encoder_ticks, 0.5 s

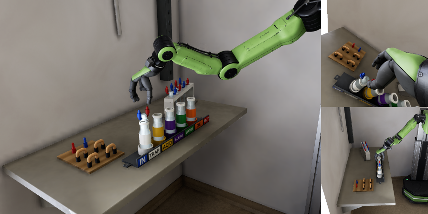R joints 38 42 72 -98 61, 536 -577 1016, 1 0 -100, 11 -99 0, 48, tips 15 16 125, 24 79 126, 6 78 125, -10 40 66. Torso joints 756. Base. Camera 1202 213 1344, -65 -68 -33, -71 70 -4
2484,2524,2864,936,2738,48,15,16,125,24,79,126,6,78,125,-10,40,66,756,0,0,2048

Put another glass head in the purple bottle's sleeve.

2489,2525,2864,931,2733,52,15,13,125,24,81,126,6,80,125,-10,40,65,756,0,0,2045
